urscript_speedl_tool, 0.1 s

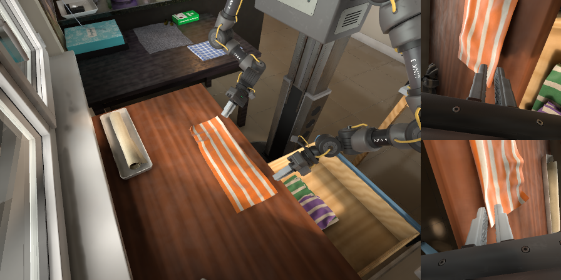R 63 764 819, -57 60 -56, -54 -79 -30, 13. L 246 764 471, -75 61 -23, 55 78 29, 13. Camera 1606, -1 76 65, 100 1 0

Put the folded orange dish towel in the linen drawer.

speedl(in_tool([-0.001, -0.001, -0.024, 0.00, 0.00, 0.00]), a=5) # right
rq_move(225) # right
speedl(in_tool([-0.003, -0.001, -0.019, 0.00, 0.00, 0.00]), a=5) # left
rq_move(225) # left
